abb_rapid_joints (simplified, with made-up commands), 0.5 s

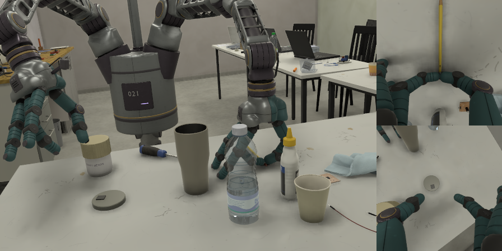R joints -2 68 0 45 6 52 11, 1009 -30 196, 25 41 -88, 95 -29 14, 91, tips 0 -61 231, 37 164 207, 0 59 234, -37 163 208. L joints 33 71 25 46 -47 64 -81, 843 525 8, 0 0 -100, -23 97 0, 0, tips 0 17 208, 37 -152 216, 0 -11 210, -37 -152 217. Torso joints 228. Camera 1927 375 511, -95 -7 -31, -5 99 -9
T_ROB_R: MoveAbsJ [-1.8,68.3,-0.4,44.8,6.2,51.8,10.7], v10, fine, tool0;
T_ROB_R: g_MoveTo 90.9;
T_ROB_R: Set_thumb [0.0,-60.6,231.3];
T_ROB_R: Set_index [36.8,163.7,206.8];
T_ROB_R: Set_middle [0.0,58.6,234.4];
T_ROB_R: Set_ring [-36.8,163.2,207.7];
T_ROB_L: MoveAbsJ [32.7,70.7,25.0,46.1,-47.5,63.9,-81.1], v10, fine, tool0;
T_ROB_L: g_MoveTo 0.0;
T_ROB_L: Set_thumb [0.0,16.8,207.9];
T_ROB_L: Set_index [36.8,-151.7,216.2];
T_ROB_L: Set_middle [0.0,-10.9,210.3];
T_ROB_L: Set_ring [-36.8,-151.7,217.2];
Set_torso [228.3];

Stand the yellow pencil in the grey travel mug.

T_ROB_R: g_MoveTo 91.8;
T_ROB_R: Set_thumb [0.0,-61.2,231.4];
T_ROB_R: Set_index [36.9,163.8,206.7];
T_ROB_R: Set_middle [0.0,59.1,234.4];
T_ROB_R: Set_ring [-36.9,164.4,206.8];
T_ROB_L: MoveAbsJ [32.3,68.4,24.9,47.5,-47.0,65.1,-80.6], v60, fine, tool0;
T_ROB_L: g_MoveTo 0.5;
T_ROB_L: Set_thumb [0.0,12.9,205.8];
T_ROB_L: Set_index [36.9,-130.9,228.6];
T_ROB_L: Set_middle [0.0,-3.9,207.3];
T_ROB_L: Set_ring [-36.9,-143.5,223.6];
